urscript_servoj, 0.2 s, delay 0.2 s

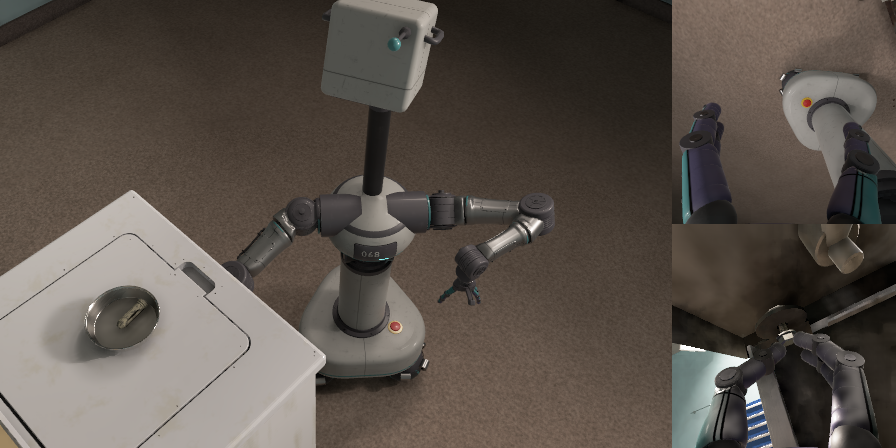R joints 67 53 108 76 -117 54 136, 479 -232 847, 52 41 75, 81 -51 -29, 8, tips 0 -4 94, 8 12 96, -8 17 97. L joints 142 69 49 139 108 83 -27, 220 215 679, 0 0 -100, 0 -100 0, 83, tips 0 50 96, 8 -49 97, -8 -49 97. Torso joints 15. Camera 1115 -200 2161, -61 6 -79, 7 100 2
servoj([1.1674, 0.9205, 1.8894, 1.3288, -2.0360, 0.9428, 2.3820]) # right
rq_move(231) # right
set_thumb([0.000, -0.004, 0.094]) # right
set_index([0.008, 0.012, 0.096]) # right
set_middle([-0.008, 0.017, 0.097]) # right
servoj([2.4746, 1.2000, 0.8616, 2.4334, 1.8791, 1.4538, -0.4662]) # left
rq_move(0) # left
set_thumb([0.000, 0.050, 0.096]) # left
set_index([0.008, -0.049, 0.097]) # left
set_middle([-0.008, -0.049, 0.097]) # left
set_torso([0.015])

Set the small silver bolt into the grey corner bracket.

servoj([1.1656, 0.9248, 1.8898, 1.3346, -2.0344, 0.9434, 2.3805]) # right
rq_move(228) # right
set_index([0.008, 0.012, 0.095]) # right
set_middle([-0.008, 0.019, 0.097]) # right
